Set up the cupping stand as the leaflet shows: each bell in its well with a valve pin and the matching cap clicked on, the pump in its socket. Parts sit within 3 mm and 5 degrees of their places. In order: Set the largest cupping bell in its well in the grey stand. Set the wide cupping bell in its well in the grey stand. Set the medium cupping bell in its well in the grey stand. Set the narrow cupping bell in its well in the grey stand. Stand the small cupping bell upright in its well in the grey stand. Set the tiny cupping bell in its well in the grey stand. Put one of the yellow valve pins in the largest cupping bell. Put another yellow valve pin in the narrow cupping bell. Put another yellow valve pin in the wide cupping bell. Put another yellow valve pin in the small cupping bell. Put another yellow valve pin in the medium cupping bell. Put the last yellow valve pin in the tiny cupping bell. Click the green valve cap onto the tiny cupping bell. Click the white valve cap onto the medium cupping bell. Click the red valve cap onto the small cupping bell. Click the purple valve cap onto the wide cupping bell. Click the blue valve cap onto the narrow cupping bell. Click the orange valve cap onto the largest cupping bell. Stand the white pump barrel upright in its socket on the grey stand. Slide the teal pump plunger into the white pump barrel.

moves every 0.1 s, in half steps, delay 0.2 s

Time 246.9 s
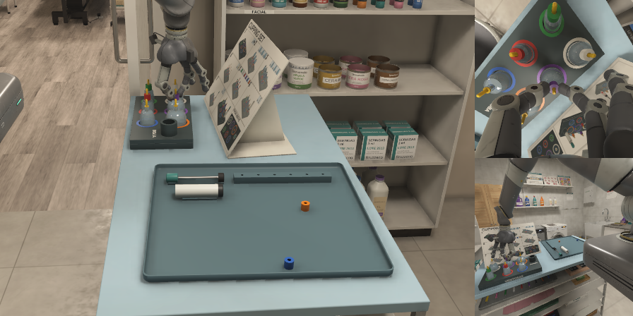C528 R459655643496599513567494574011t500482675i530595677m500516677r470594676e400529583

hold
Rt500511496m500483493
R499502498t500501500m500499500
R499500498t500499500m500501500
R500496500t500497500m500502500
R501480497t500496500m500503500
R501460490t500491500i500509496m500508500r500509496
R504450462498504501500t500489500i500517491m500511500r500519489
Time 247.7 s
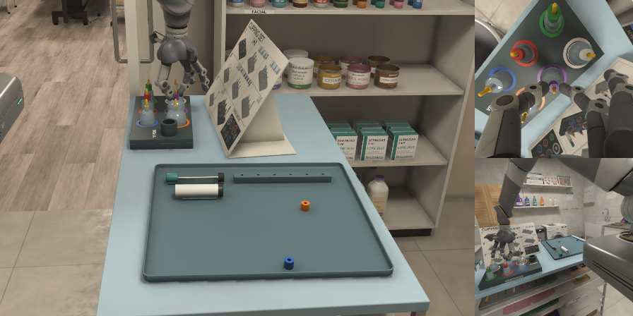C528 R459654643495599512567494574017t500479676i530595677m500519678r470594676e400529583

R510456430498508501500t500491500i500517490m500509500r500520489
R512474407497510499500t500495500i500514491m500505500r500519488e489456460
R511490395497510499500i500512491r500513491e491462460
R510502394498510501500i500511491r500508493e500470460
R515508393498510501500i500506495r500505495
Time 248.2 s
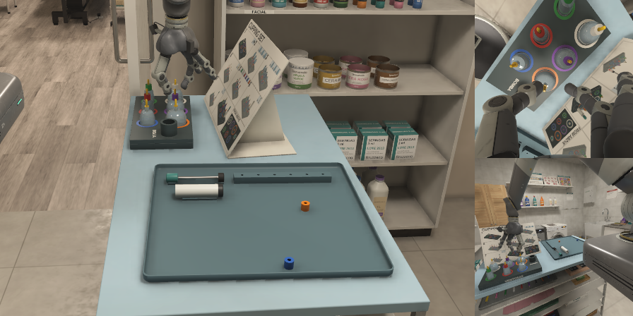C528 R461644626497599511571494570038t500469676i530614666m500530678r470618663e397519575

R515510393496510500500i500505496r500503497
R513510394496510500500i500505496r500505496
R513512394497510499500i500504496
R515512393497510499500
R517510394497510499500
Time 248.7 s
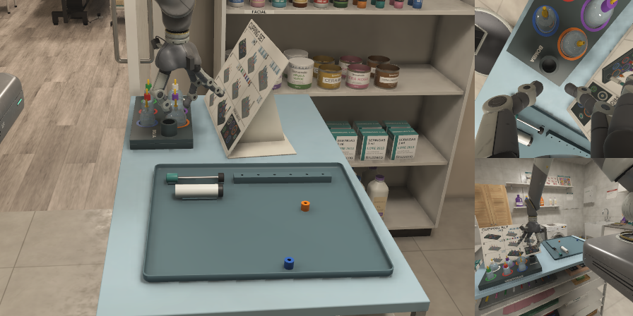C528 R465646597498599510577495563038t500468676i530622659m500530678r470622659e398512563

R521510396496510500500
R524510397496510500500e521500477
R530510398497510499500e524502478
R532512398497510499500
R536512401497510499500
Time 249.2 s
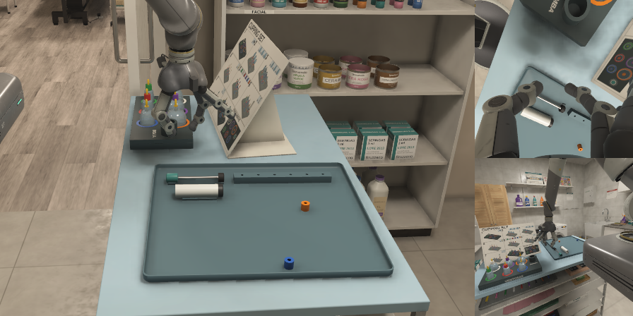C528 R470649570499600508583496556038t500468676i530624657m500530678r470625657e403509553

R539510401497510499500
R542510402497510499500
R546510404497510499500
R548512405497510499500
R551510405497510499500e543528475
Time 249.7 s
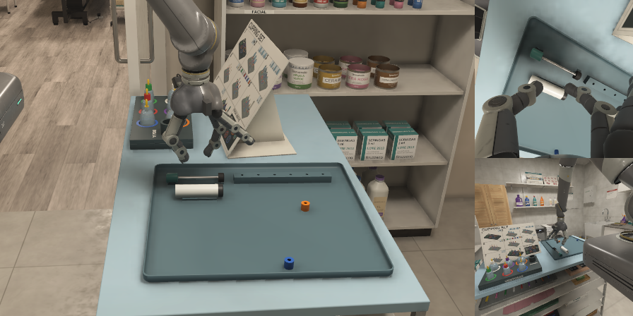C528 R482652540500600506588497547038t500468676i530624657m500530678r470625657e412512545

R555510408499510498500e543530475
R557510411499510498500
R560510412496512498500
R561510413496510498500
R560510416499510498500
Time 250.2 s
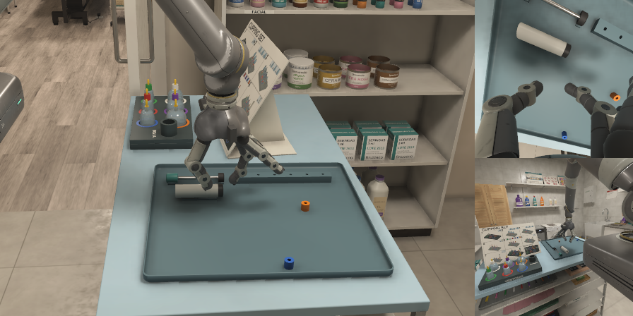C528 R497655514501600505592498539038t500468676i530624657m500530678r470625657e425520537

R562510415499510498500
R563510412496510498500
R564512414496510498500
R562512415498510497500
R560516416499510498500e537566455
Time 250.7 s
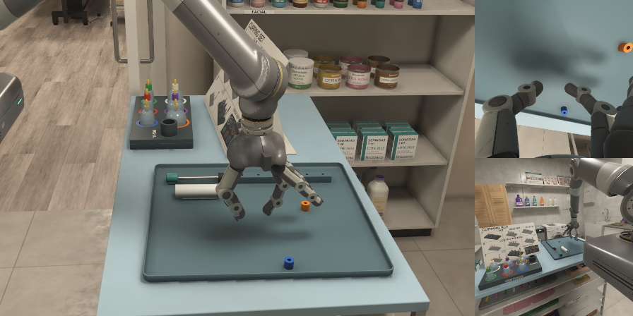C528 R515658491501600502596498529038t500468676i530624657m500530678r470625657e438533526

R556518424499510498500
R543522444498508497500
R528522463
R514514484
R504504495
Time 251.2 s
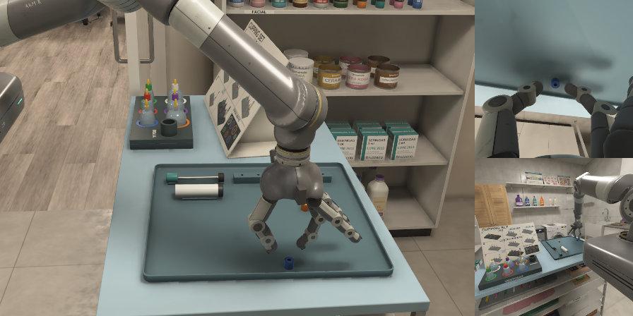C528 R528662472501600501598498521038t500468676i530624657m500530678r470625657e448551513

hold
hold
R501510502500502500500t500504500m500495500
R501522502t500505500
R501524502m500495500
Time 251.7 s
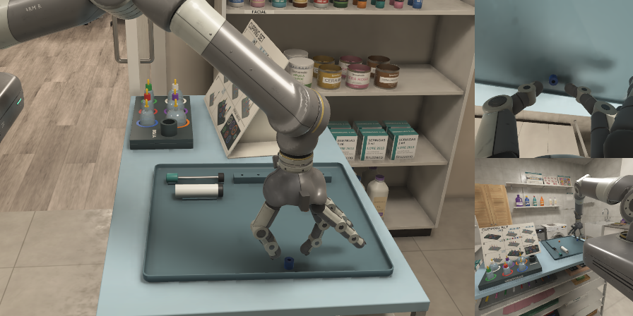C528 R530664469503600500598497521038t500468676i530624657m500530678r470625657e449554511

R500520500t500504500m500495500
R500516500t500504500m500495500
R500512500t500504500m500495500
Rt500504500m500495500
Rt500504500m500495500
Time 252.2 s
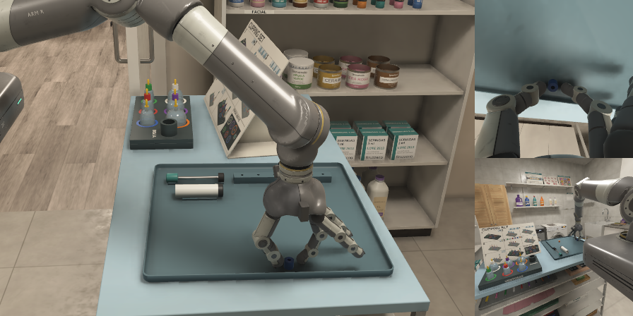C528 R531670470502600500598498520024t500475676i530624657m500522678r470625657e450557510

Rt500504500m500495500
Rt500504500m500495500
Rt500502499m500496498r500499501
Rt500507497i500495504m500487494r500496503
R498498501t500513495i500493506m500478490r500493506
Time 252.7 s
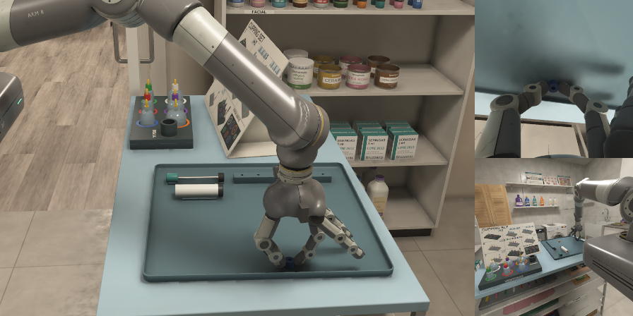C528 R530670470502600500598498520015t500479676i530624657m500517679r470625657e450557510

R496482505t500516494i500492506m500476489r500493506
R491466515i500492506r500492506
R477462541t500516494i500492506r500492506
R461466568i500492505r500492506
R451472583i500492505r500492505
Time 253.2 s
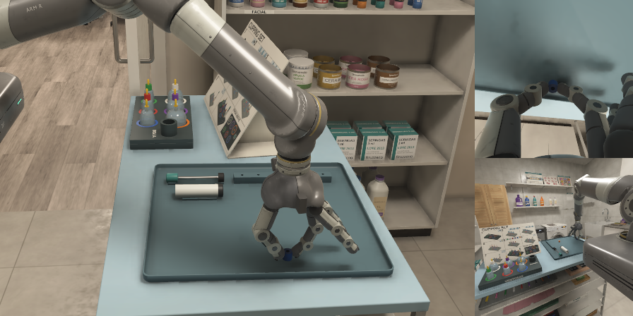C528 R530666471503600501598497520012t500479675i530616663m500515677r470617663e449554512

R449478587i500492505r500492505e465442568
R449482587501502502500i500492505r500492505
R448484590i500492504r500492505
R447484591i500492504
R447486588i500493504r500496502
